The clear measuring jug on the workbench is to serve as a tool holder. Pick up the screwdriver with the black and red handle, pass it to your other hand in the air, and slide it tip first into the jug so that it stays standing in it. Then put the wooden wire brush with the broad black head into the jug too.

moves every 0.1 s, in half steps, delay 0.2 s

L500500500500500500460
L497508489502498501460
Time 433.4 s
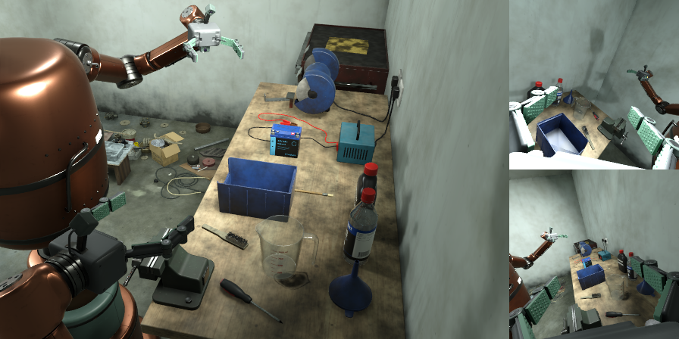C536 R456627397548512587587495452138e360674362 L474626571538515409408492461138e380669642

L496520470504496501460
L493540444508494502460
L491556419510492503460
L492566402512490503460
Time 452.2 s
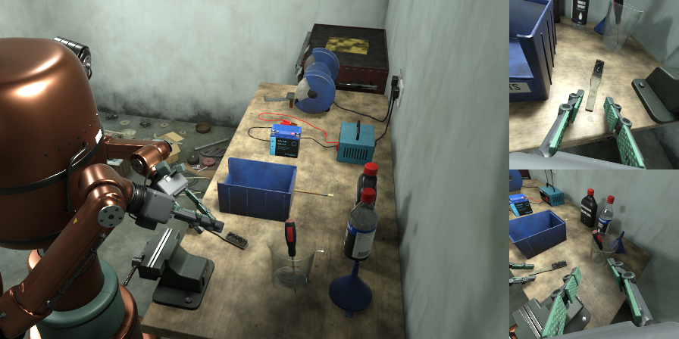C536 R468675440573561531560464429060e368690378 L461734505569556455446500416046e349712590

R486494492
hold
hold
hold
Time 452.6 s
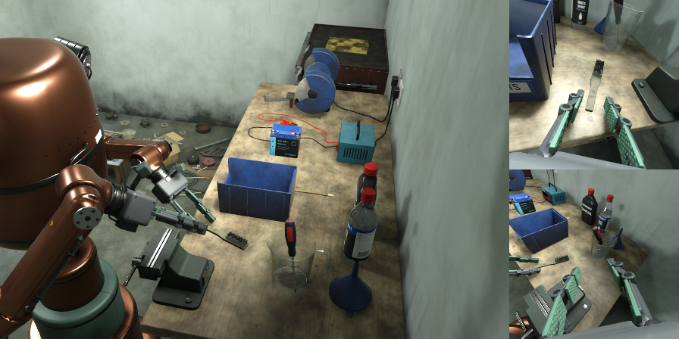C536 R463673437572562531561465429060e364689376 L462733505569556455446500416046e349712590

hold
L499500502
L501500502
hold
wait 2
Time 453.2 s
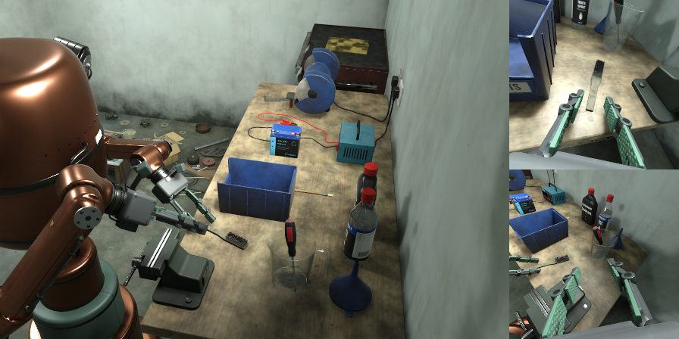C536 R463673437572562531561465429060e364689376 L462733505569556455446499416046e349712590

L499504504501502498494
L498508508501504498460
L498510508502504501460
L498504506500502500460
L499500502500500500466
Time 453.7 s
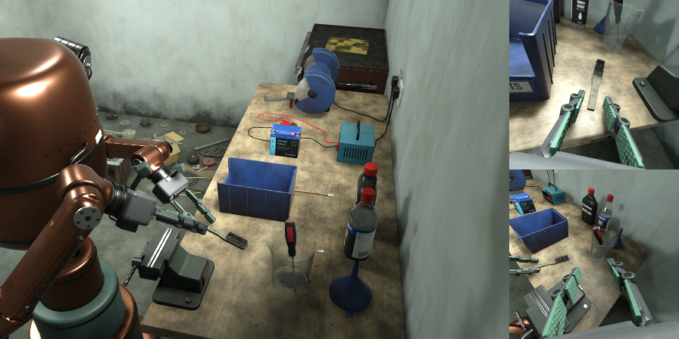C536 R463673437572562531561465429060e364689376 L461735506569556454444500417034e349711593

L500500500
hold
hold
hold
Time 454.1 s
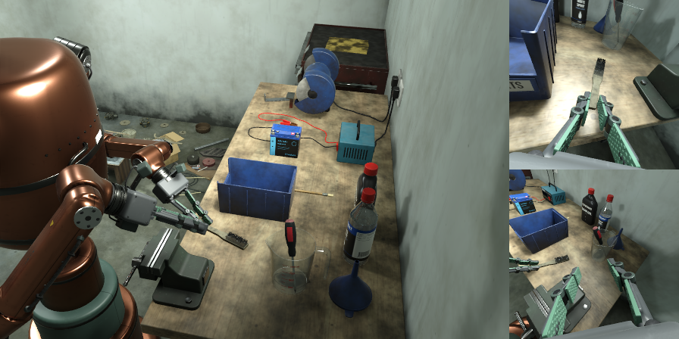C536 R463673437572562531561465429060e364689376 L461735506569556454444500417017e349711593

L500496500
L500480500
L501458498502502501500
L506430493506506500500
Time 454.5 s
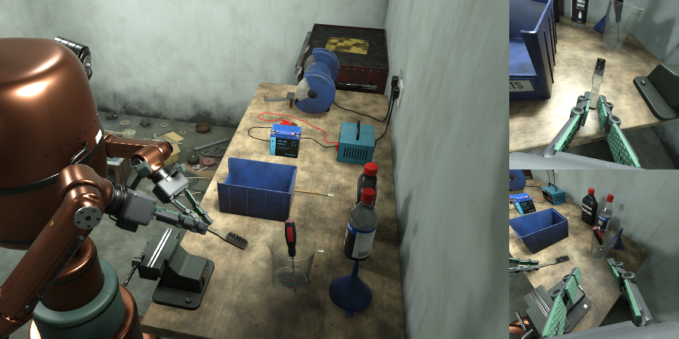C536 R463673437572562531561465429060e364689376 L461734506569556454444500417017e349712592

L510410486515512498500
L516400480524520496500
L521398477530526496500
L528402473532528496500
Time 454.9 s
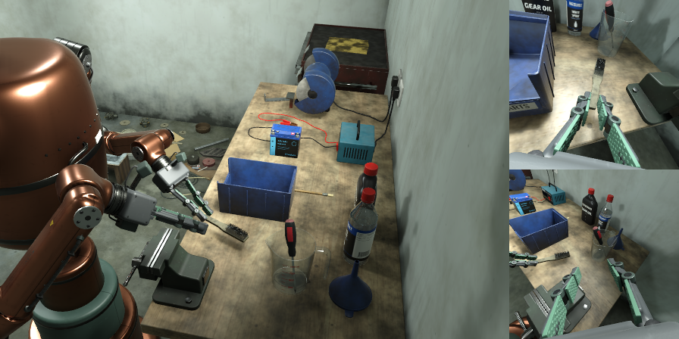C536 R463673437572562531561465429060e364689376 L463719504566559454439507421017e360713591

L532406467534530497500
L536412460535530495500
L537416456535530495500e690446468
L540420455533528495500e693418479
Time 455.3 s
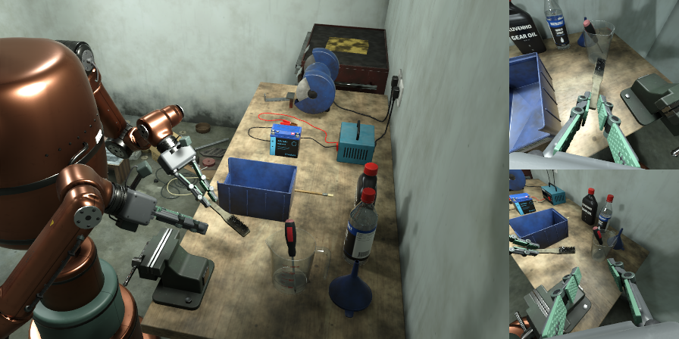C536 R463673437572562531561465429060e364689376 L468702498559567456426524437017e392711587

L541424455532528496500e692390487
L543430456532528496500e679372490
L544434454534530497500e660362484
L543438452534530497500e637358478
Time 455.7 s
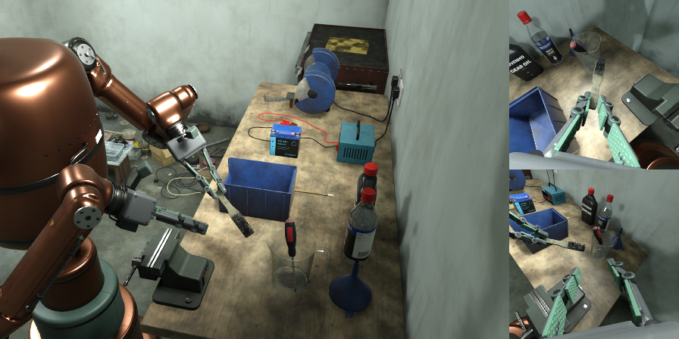C536 R463673437572562531561465429060e364689376 L476688490554575461417538458017e427693584

L544442452533530495500e616356472
L544446454533530495500e598356469
L543450456532530496500e579370462
L541452455532528496500e564374456
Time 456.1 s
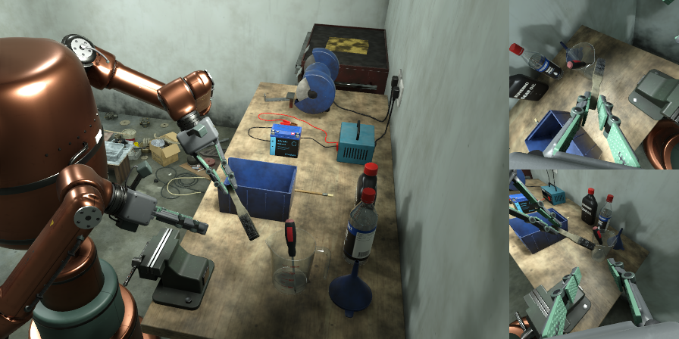C536 R463673437572562531561465429060e364689376 L484678481549581469413547484017e450666579

L540458455532528496500e549388449
L539460457533528495500e536408444
L538464459533530495500
L536466460533530495500
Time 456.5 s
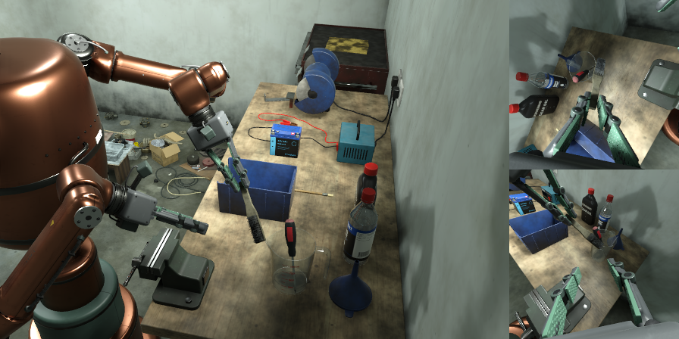C536 R463673437572562531561465429060e364689376 L492670473546586479413549510017e460645569

L535468462533530495500
L533472464533528495500
L532474465533528495500
L532476467533528495500
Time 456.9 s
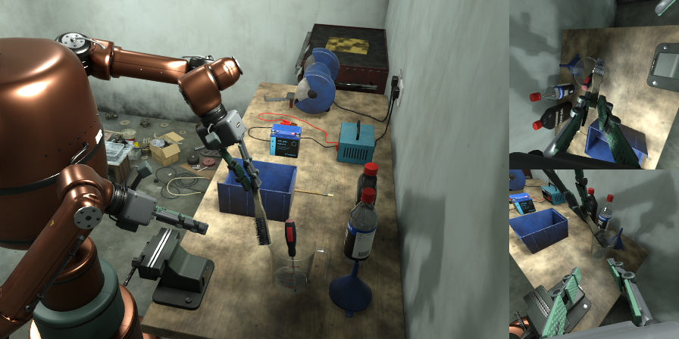C536 R463673437572562531561465429060e364689376 L498664466545589489419546536017e463633556

L530478467533530495500
L529480469533530495500
L529482471533530495500
L526482472533528495500
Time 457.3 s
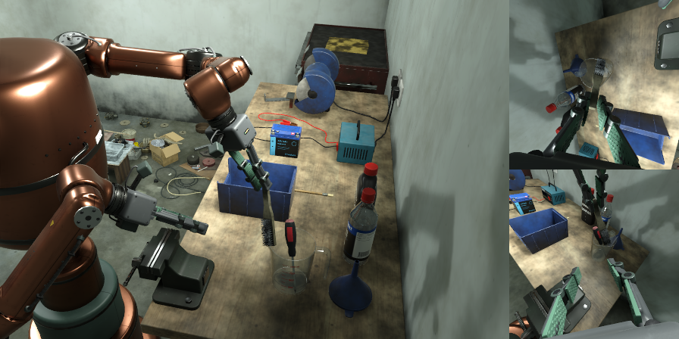C536 R463673437572562531561465429060e364689376 L504661460546589500429537559017e463623544

L526484474533528495500
L526488474533528495500
L526490474532530496500
L524492473532530496500
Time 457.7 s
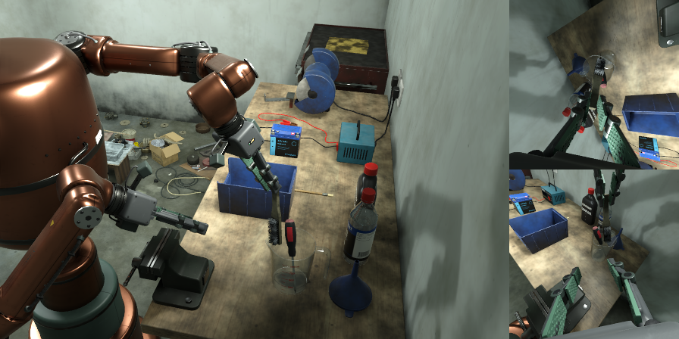C536 R463673437572562531561465429060e364689376 L510658455550586510442524578017e461615533

L523494475531528494500
L518500480528526495500
L512506487522520496500
L506504493513512497500
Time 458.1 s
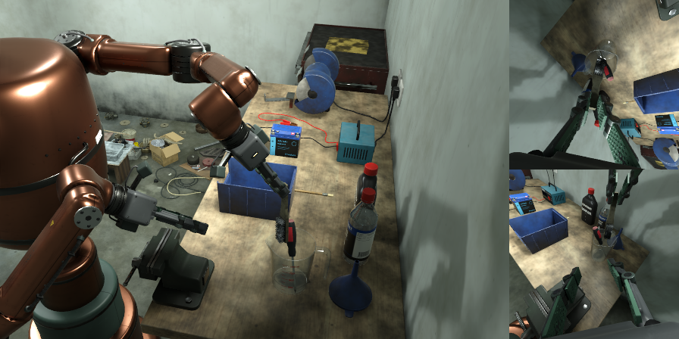C536 R463673437572562531561465429060e364689376 L514657450554582518458508590017e457611523

hold
hold
hold
L499524502e503520503
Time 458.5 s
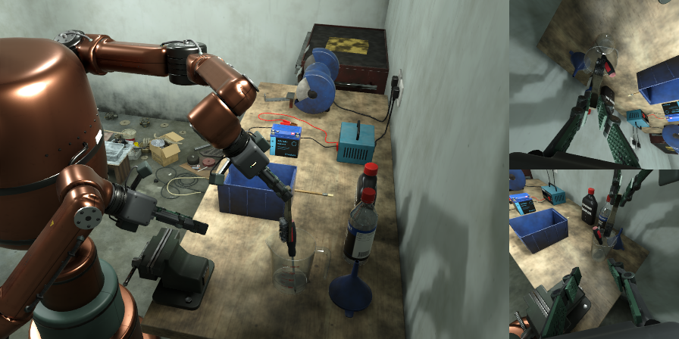C536 R463673437572562531561465429060e364689376 L515658450556580520463503593017e456610521

L500550500e505536505
L502580501
L502590499
L500600500
L500602500
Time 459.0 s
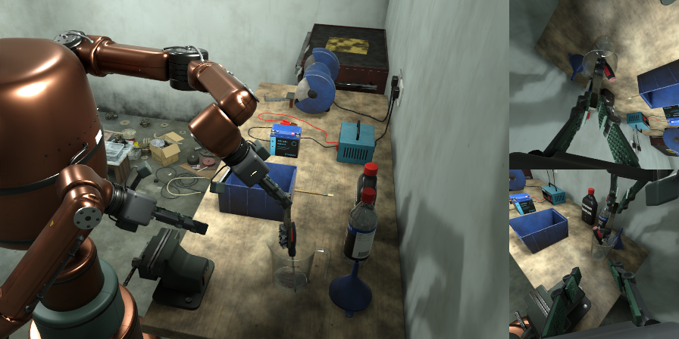C536 R463673437572562531561465429060e364689376 L515668450556581520462503593017e457618521

L502598501
L502592501
L502578501e494548500
L500564500
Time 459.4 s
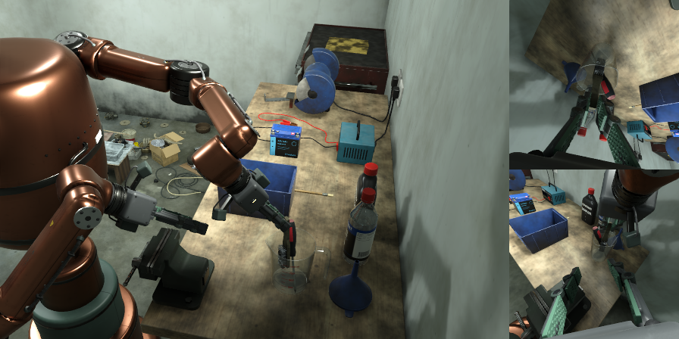C536 R463673437572562531561465429060e364689376 L516686449556580520462503593017e456627520

L500546500
L500530500500502500515
hold
L499504502
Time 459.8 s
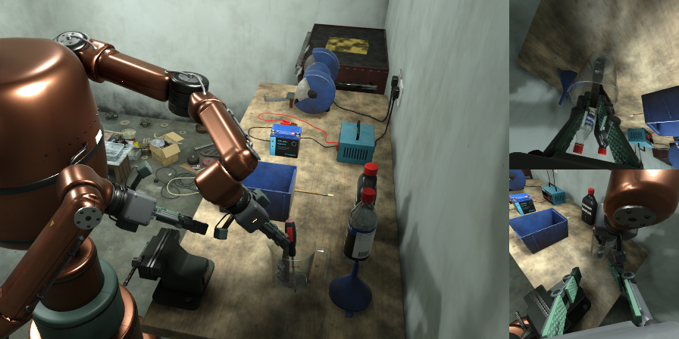C536 R463673437572562531561465429060e364689376 L516697449556581520462503593017e455633519

hold
hold
hold
hold
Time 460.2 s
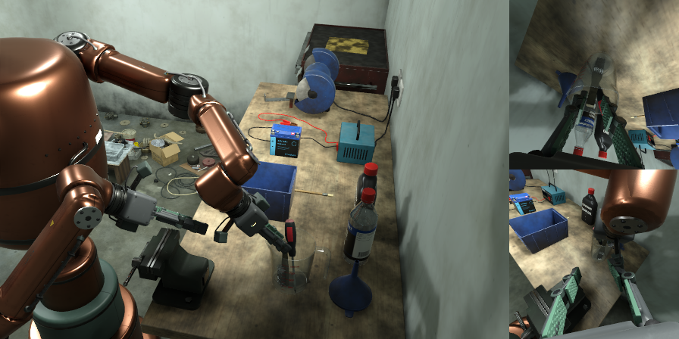C536 R463673437572562531561465429060e364689376 L516699449556581520463503593032e455633520

hold
L498496499
L496478499
L492454498500500500540
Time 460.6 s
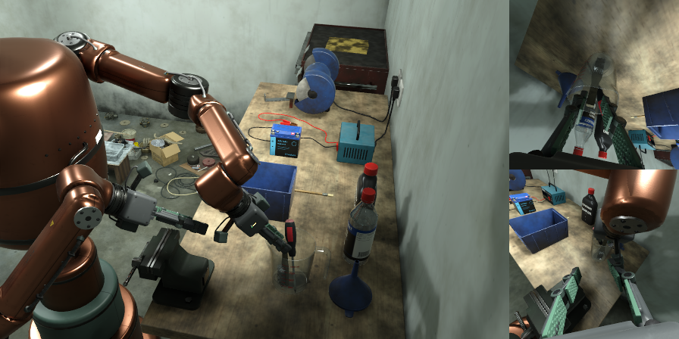C536 R463673437572562531561465429060e364689376 L516699449556581520463503593032e455633520

L487420496500500500540
L479398494500500500540
L475384493500498500540
L469382491500498500536e501442496
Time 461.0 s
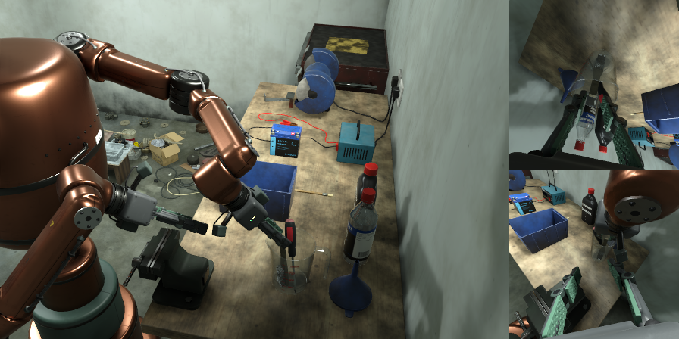C536 R463673437572562531561465429060e364689376 L514689449556581519463503593040e456627520

L460388487
L451398482
L445428481
Re499500502 L445462483e492462485
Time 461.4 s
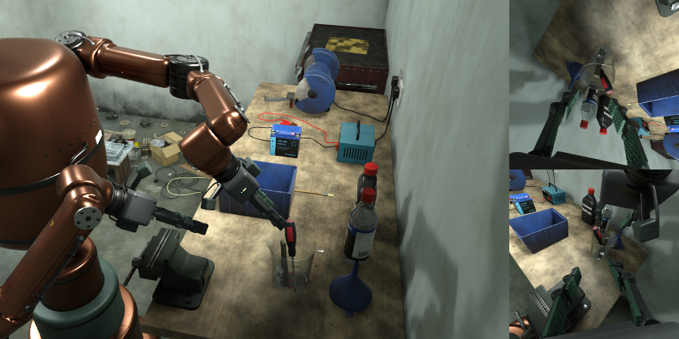C536 R463673437572562531561465429060e364690376 L508668447556581519463504593075e456616520

L463490490e495478488
Re493496502 L485496496e497484495
hold
hold
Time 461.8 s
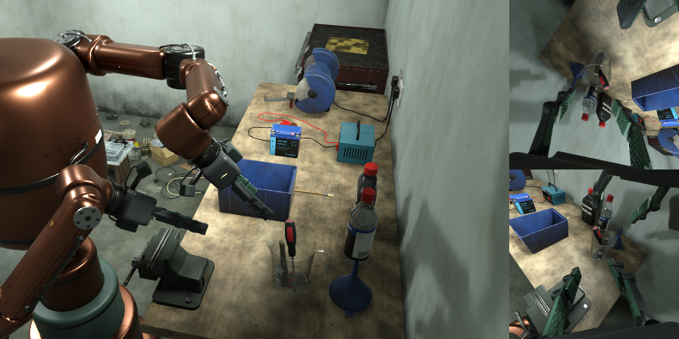C536 R463673437572562531561465429060e364689376 L500661444556580520463503593080e455611518

hold
hold
hold
hold
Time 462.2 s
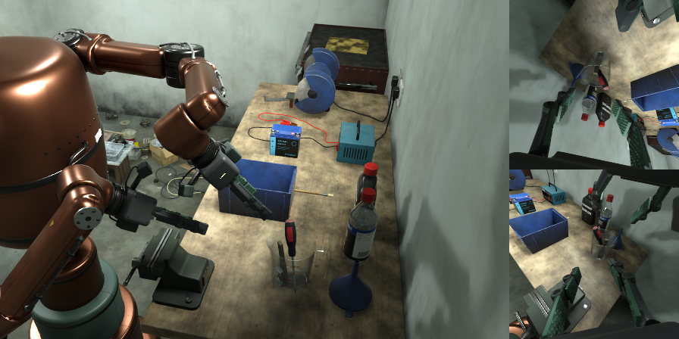C536 R463673437572562531561465429060e363689376 L500661444556580520463503593080e455611518

hold
hold
hold
hold
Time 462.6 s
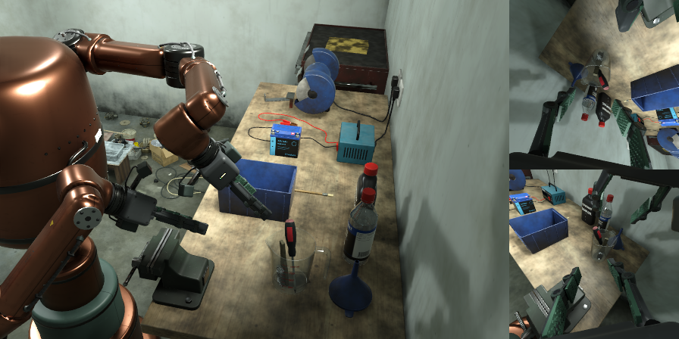C536 R463673437572562531561465429060e363689376 L500661444556580520463503593080e455611518

hold
hold
hold
hold
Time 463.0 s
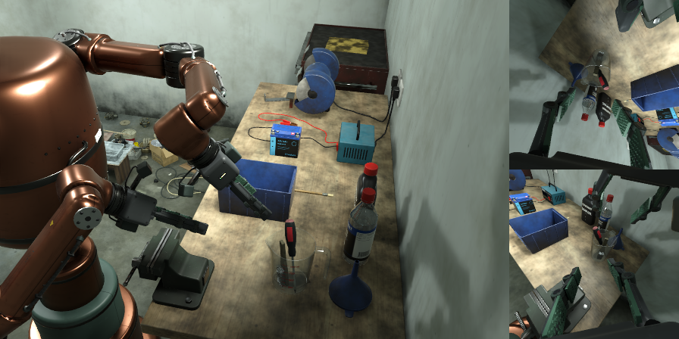C536 R463673437572562531561465429060e363689376 L500661444556580520463503593080e455611518

hold
hold
hold
hold
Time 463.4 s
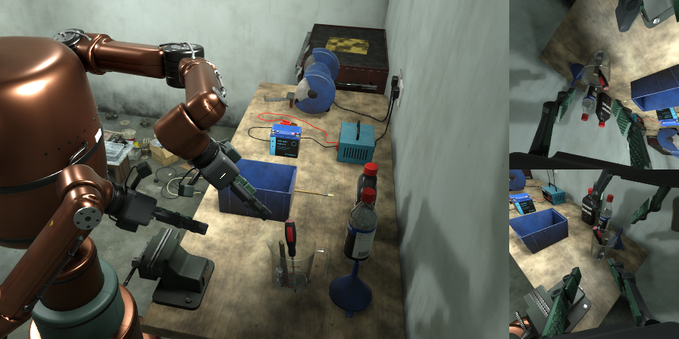C536 R463673437572562531561465429060e363689376 L500661444556580520463503593080e455611518

hold
hold
hold
hold
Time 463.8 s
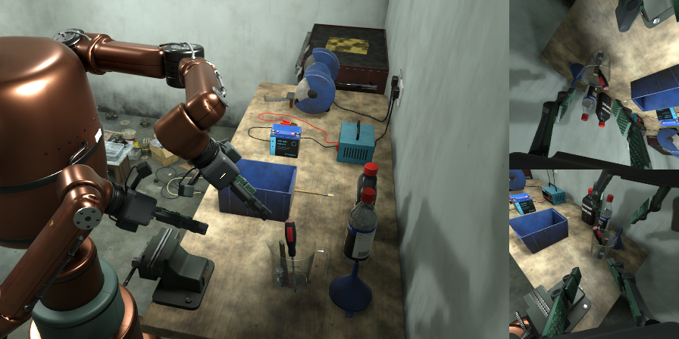C536 R463673437572562531561465429060e363689376 L500661444556580520463503593080e455611518

done
